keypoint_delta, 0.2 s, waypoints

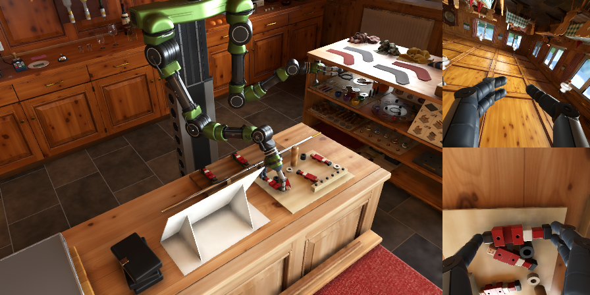R 176 1053 1192, 1 100 0, -62 0 79, 111, tips 0 -64 146, 12 64 146, -12 64 147. L 544 725 1637, 71 -13 -69, 70 21 68, 31, tips 0 25 146, 12 -24 147, -12 -24 147. Base. Camera 1967, -3 58 81, 100 6 0

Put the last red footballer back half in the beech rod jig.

R510470549492500514508500490t500512502i500488502m500491502 L499500500503500503497498497t500500500i500500500m500500500 B500500500
